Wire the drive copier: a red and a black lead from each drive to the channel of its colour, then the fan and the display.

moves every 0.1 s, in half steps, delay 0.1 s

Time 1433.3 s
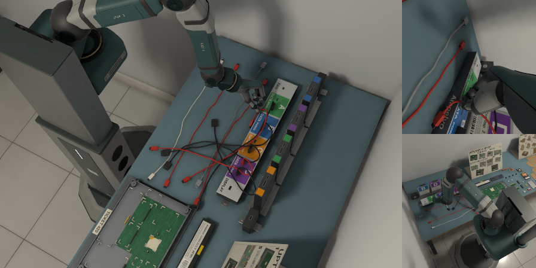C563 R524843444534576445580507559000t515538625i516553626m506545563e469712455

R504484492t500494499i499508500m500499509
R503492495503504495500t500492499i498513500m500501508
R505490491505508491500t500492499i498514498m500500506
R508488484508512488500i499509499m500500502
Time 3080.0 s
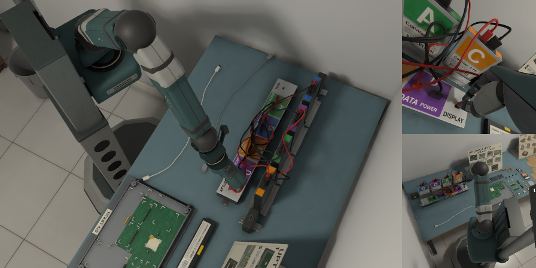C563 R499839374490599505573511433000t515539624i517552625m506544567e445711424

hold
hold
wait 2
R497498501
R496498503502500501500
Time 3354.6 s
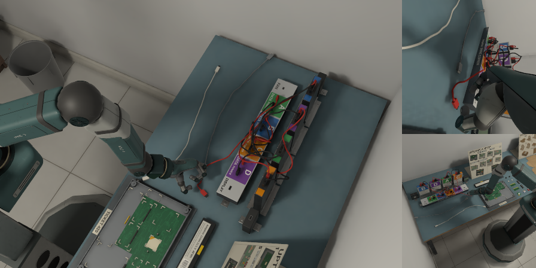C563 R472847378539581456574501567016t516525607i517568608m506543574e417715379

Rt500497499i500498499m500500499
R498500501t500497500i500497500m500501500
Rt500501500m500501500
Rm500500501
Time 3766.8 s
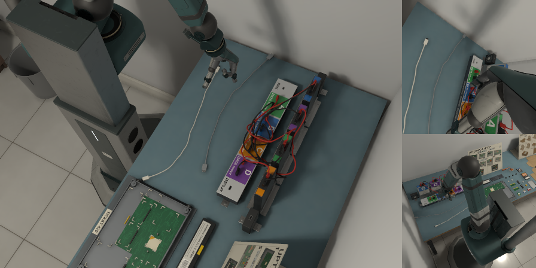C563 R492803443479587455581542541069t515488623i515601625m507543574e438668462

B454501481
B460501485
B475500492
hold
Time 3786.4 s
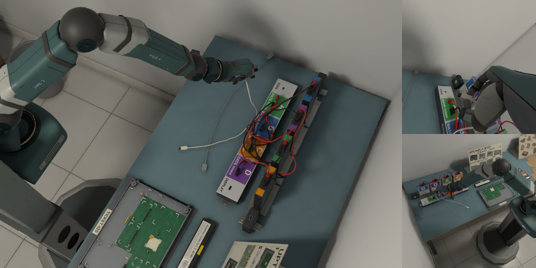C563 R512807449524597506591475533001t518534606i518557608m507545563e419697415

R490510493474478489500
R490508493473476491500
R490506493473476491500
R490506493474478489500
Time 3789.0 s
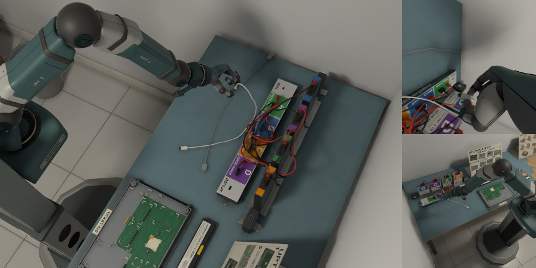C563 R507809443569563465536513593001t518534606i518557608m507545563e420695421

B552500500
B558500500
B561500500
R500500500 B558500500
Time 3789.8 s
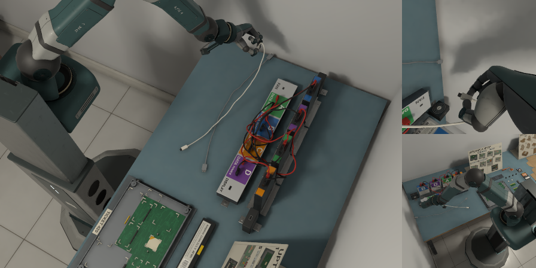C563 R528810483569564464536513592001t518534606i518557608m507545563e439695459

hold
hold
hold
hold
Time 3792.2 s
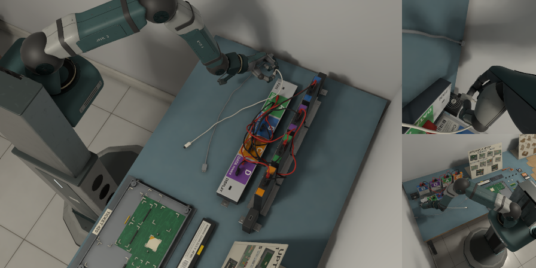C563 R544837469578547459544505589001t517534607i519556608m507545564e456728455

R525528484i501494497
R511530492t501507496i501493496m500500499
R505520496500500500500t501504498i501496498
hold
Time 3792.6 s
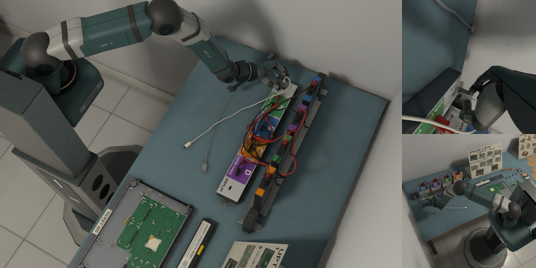C563 R549843466578546457546504588001t517534606i519556608m507545563e458736454

hold
Rm500500501
R498500501
R497500500
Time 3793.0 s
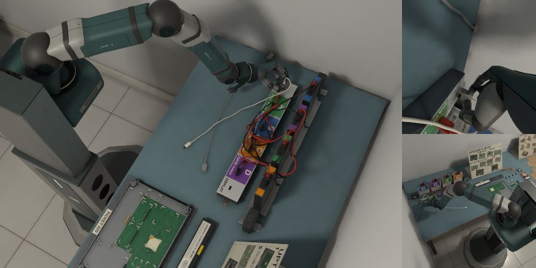C563 R549843466578546457546504588001t517534606i519556608m507545563e458736454

R497500500502500499500
R499502498500500497500
R499502498500500497500
hold
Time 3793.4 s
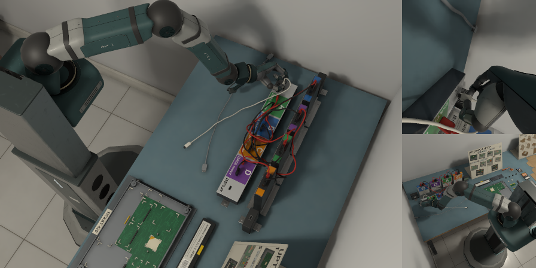C563 R549843465578545457547503588001t517534606i519556608m507545564e458736454

hold
hold
R500504500
hold
R500504500
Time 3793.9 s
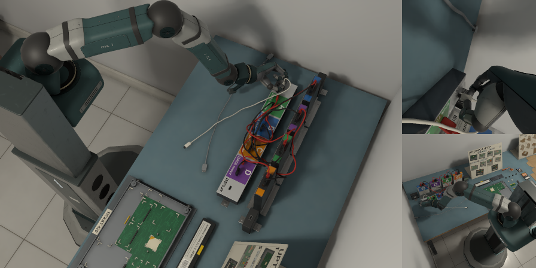C563 R549844465578545457547503588001t517534606i519556608m507545564e458737454

hold
R499502498
hold
R500502497
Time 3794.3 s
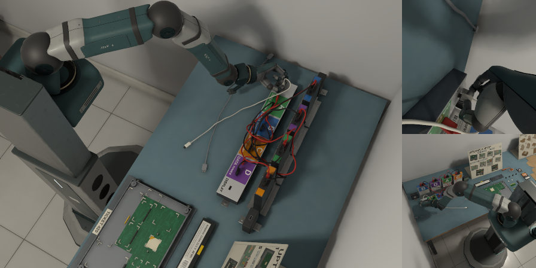C563 R549844465578545457547503588001t517534606i519556608m507545564e458737453

Rt501506498i500495497
Ri500494497m500500499
Rt502507497i501493496
Rt502508496
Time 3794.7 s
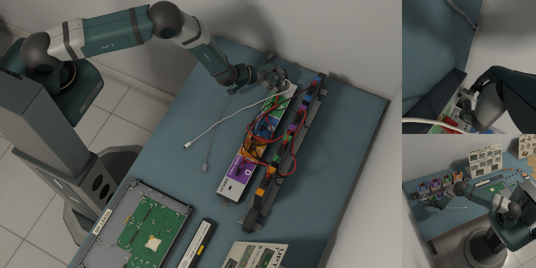C563 R549844465578545457547503588001t517534606i519556608m507545563e458737453

R503502500t502509496i502492496
hold
hold
R501502502
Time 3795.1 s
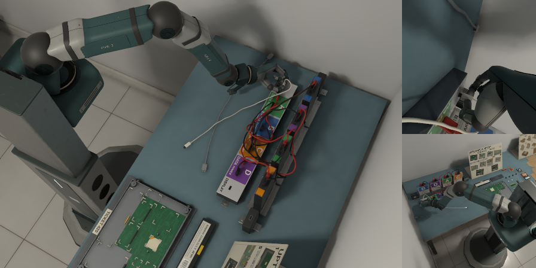C563 R549844465578545457547503588001t517535606i520556608m507545563e458737453

R501502504
hold
hold
hold
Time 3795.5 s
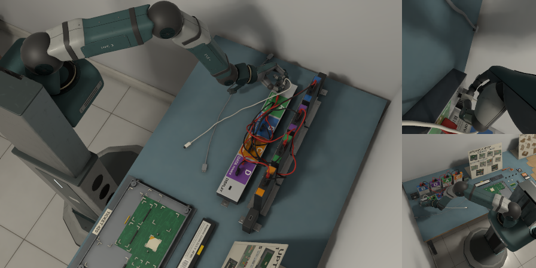C563 R549844466578545457547503588001t517535606i520556608m507545563e458737454

hold
hold
R500502500503502498500
R500502500506502495500t503510495i501491495
R499502498506502495500t503511495i501490495
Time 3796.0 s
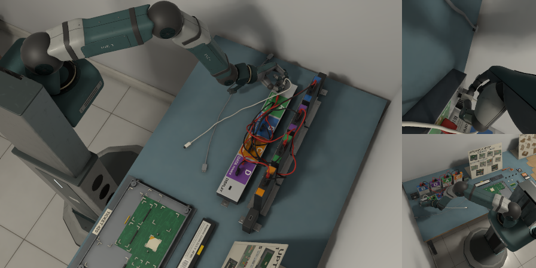C563 R549844466579545458547501588001t517535606i520556608m507545563e458738454

R500504497506502495500
R500504497505502496500
R499506498504502495500
R499508498
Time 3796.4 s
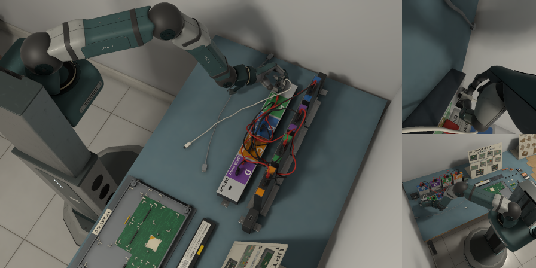C563 R549844465579544458548496587001t517535606i521556608m507545563e458739453

R499508498502500499500
hold
R499508498500500500500
hold
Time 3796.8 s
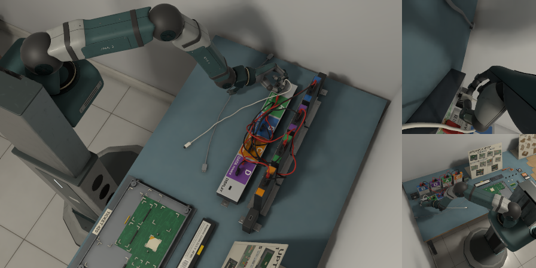C563 R549844465580544458549494587001t517535606i521556608m507545563e458739453

hold
R500504500
R500500500
R500496500
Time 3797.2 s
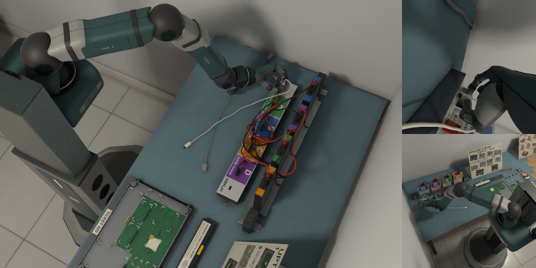C563 R549844465580544458549494587001t517535606i521556608m507545563e458739453

R500494500
Rt503509496i499491495
Rt503506497i499494496
Rt502505498i499495497
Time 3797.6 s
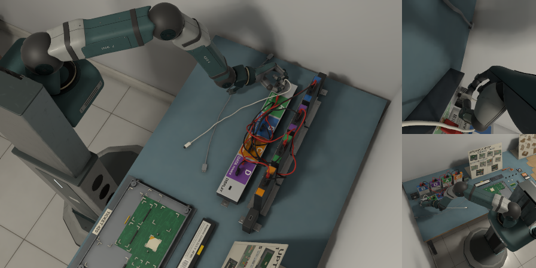C563 R549843465580544458549494587001t519535606i519556608m507545563e458738453

Ri501496498
R500500500498500501500t500505498
R500500500486496505500
R501498502473490510500
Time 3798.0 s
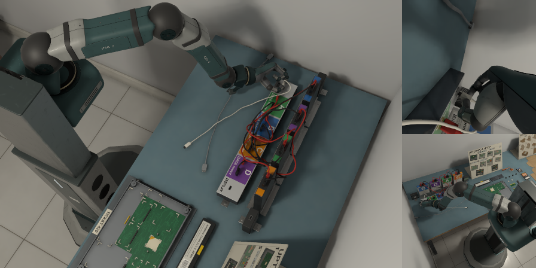C563 R549843465580544458548496587001t520535607i519557608m507545563e458738453

R501498502471488512500
R501500502477490510500
R501500502488494507500
hold
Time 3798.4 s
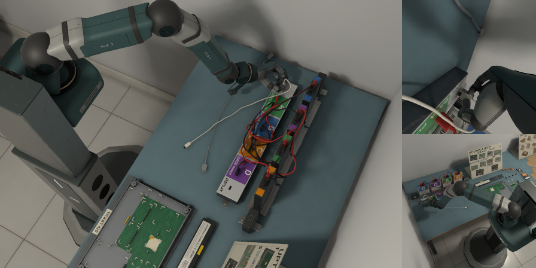C563 R550843465580541456541515590001t520535607i519557608m507545563e457735454

hold
hold
R500500497498500501500
R500500497498500504500
R499500498498500504500
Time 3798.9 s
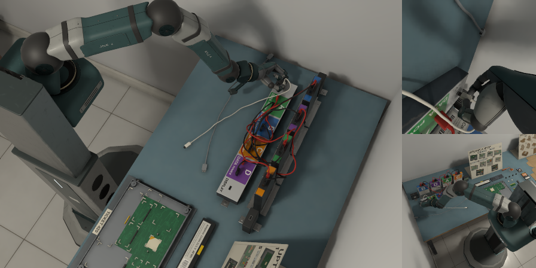C563 R550843465579542456541517590001t520535607i519557608m507545563e457734454

R500500500498500504500
R500502500500500503500t499505498i501495497
hold
hold
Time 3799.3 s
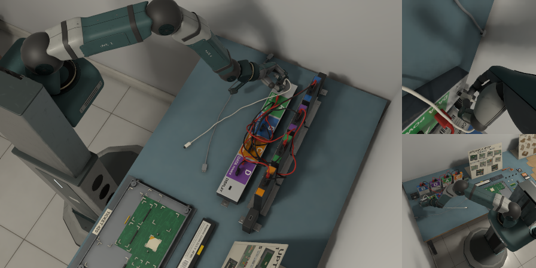C563 R550843465578544456540519590001t519535607i519557608m507545563e457734454

hold
R500500503
R498500504
R500502503
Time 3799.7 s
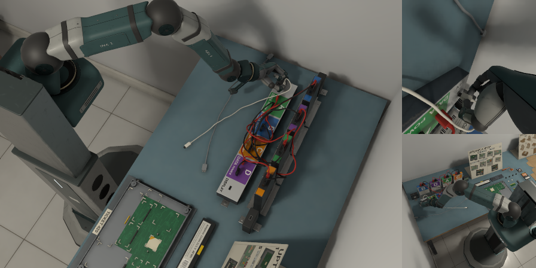C563 R549843465578544456540519590001t518535607i519557608m507545563e457734454

hold
R500502500
R500502500
hold
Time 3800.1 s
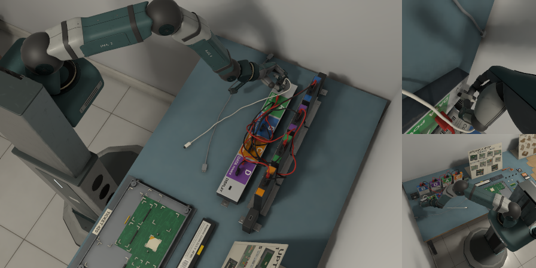C563 R549844466578544456540519590001t518535607i519557608m507545563e457734454

R500500497
hold
R500500497
hold
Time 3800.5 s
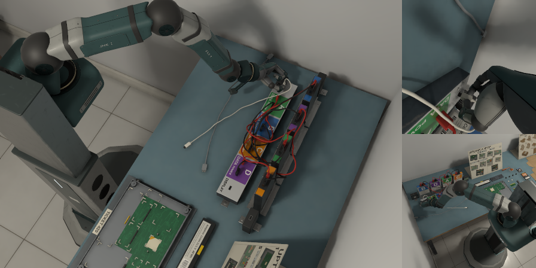C563 R550844465578544456540519590001t518535607i519557608m507545563e457734454

hold
R503500500
hold
hold
R501500502
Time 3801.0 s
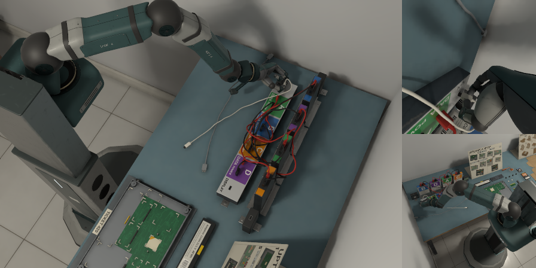C563 R550844465578544456540519590001t518535607i519557608m507545563e458735454

R500500503
R498500504
R500500503
hold
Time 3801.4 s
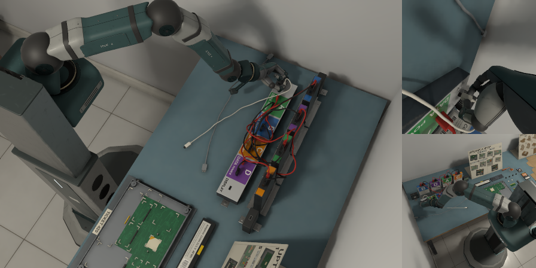C563 R550844466578544456540519590001t518535607i519557608m507545563e457735454

R501502502
hold
R498500501
hold
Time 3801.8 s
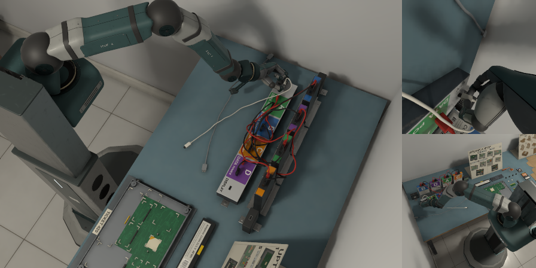C563 R550844466578544456540519590001t518535607i519557608m507545563e457735454

hold
R500500500505502496500
R500500497510504493500
R500500497512506493500
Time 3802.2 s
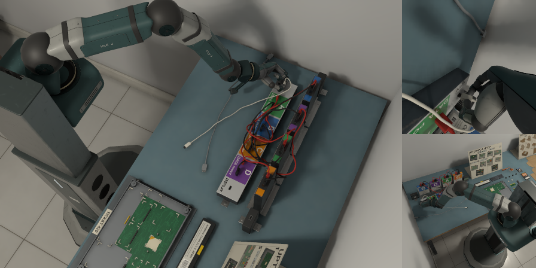C563 R550844466579544456541516590001t518535607i519557608m507545563e458736454

R499500498512506493500
R498500497511504494500
R499502496506504495500
R500504497505502496500
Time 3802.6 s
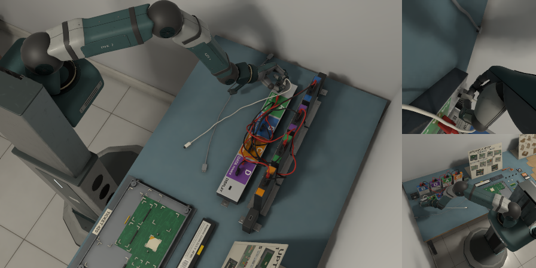C563 R550844465579544457545507589001t518535607i519557608m507545563e458737453

R499504498503502498500
R499504498t501506497i501494497
Rt502507497i501493497
R500504500500500500500t502508496i501492496
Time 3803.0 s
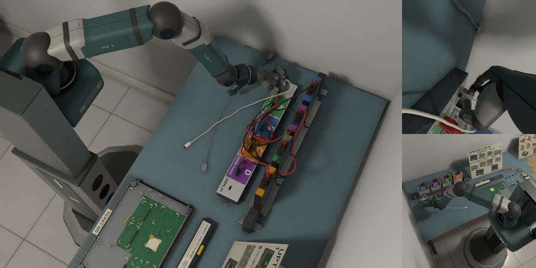C563 R550844465579543457546504589001t517535606i519557608m507545563e458738453

Rt502509496i501491495
Rt502512494i502489493
R499504498506502498500t503514493i503487492
R498506497512504493500t503514492
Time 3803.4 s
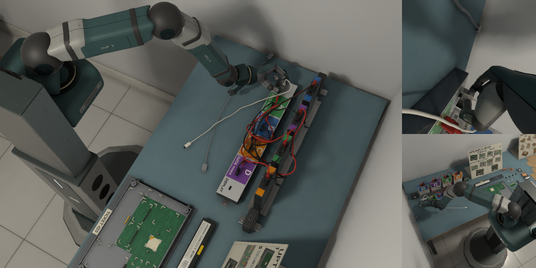C563 R550844465579543457546504589001t517535606i519556608m507545563e458738453

R498508497514506492500
R496510498512504493500
R496510498508502497500
hold
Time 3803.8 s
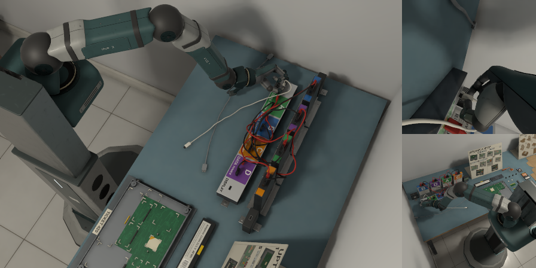C563 R549844464580543458549493587000t516536606i519556607m507545563e458740453

R499510498500500500500
hold
hold
R499512498500500500500t504516491i503485491
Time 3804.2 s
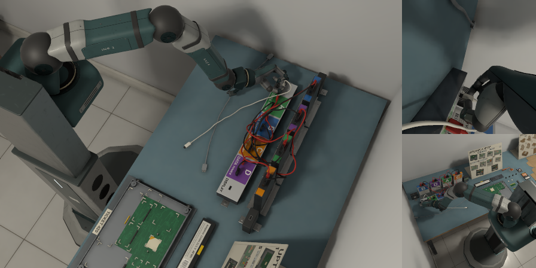C563 R549844464580543458549492587000t516536606i519556607m507545563e458741453

R499514498t505517490i504484490
R499514498502500499500t505518490i504483490
R499516498
hold
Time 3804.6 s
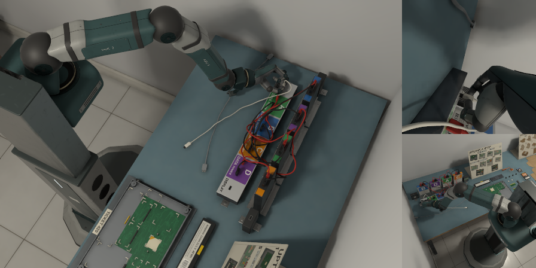C563 R549845464581542459550490586000t516536606i519556607m507545563e458741453

hold
R500518500t506520487i504481487
Rt506521487i504480487
R500520500
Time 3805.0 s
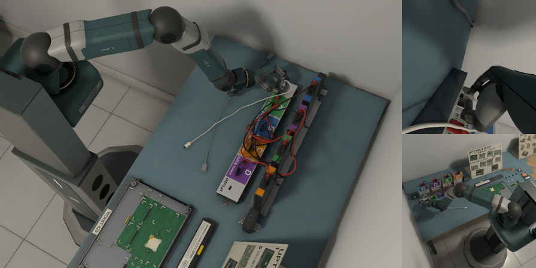C563 R549845464581542459550490586000t515536605i519556607m507545563e458742453

R500522500497500502500t507521487i504480487
Rt506521487i504480486
hold
hold
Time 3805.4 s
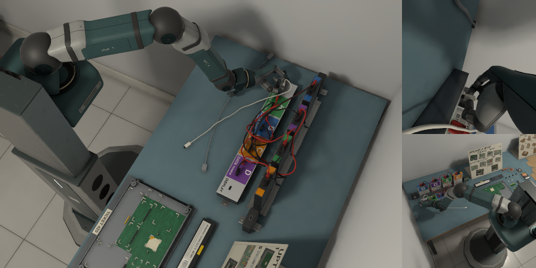C563 R550846465580543459549491587000t513538604i519556607m507545563e458743453

Rt508518490
hold
R496512495
hold
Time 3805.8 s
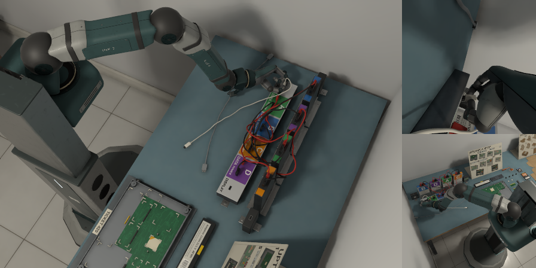C563 R550846465580543459549491587000t512538603i519557607m507545563e458743453

hold
R496510498t509516492i504481487
R496508498t508512495i503484490
R496506498497500502500t508510497i503487493
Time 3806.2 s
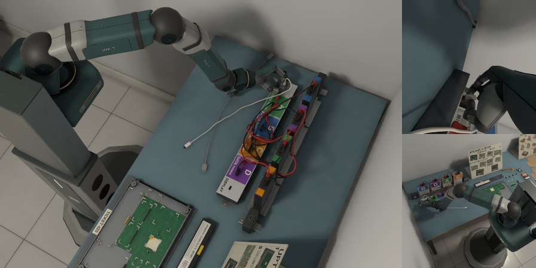C563 R550846465580543458549491586000t512538604i519557607m507545563e458742453

R496506498494498505500t507508498i502488494
R496508498492498506500t506507497i502489494
R499508498489498506500t505507497i502490494
Rt504507498i501491495
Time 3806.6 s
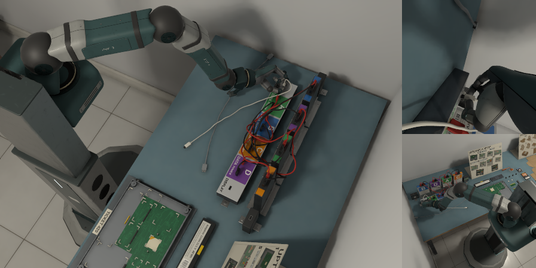C563 R549845464580543458549496587000t514536605i518557608m507545563e458740453

Rt504507498
R496510498498500501500t504506498i502492496
hold
hold
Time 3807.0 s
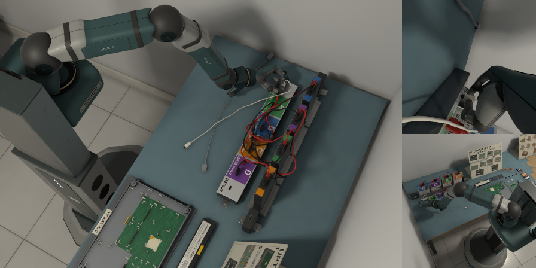C563 R549845464580543457548498588000t515536605i519557608m507545563e458740453

R499510498
hold
hold
R497504500t503505499
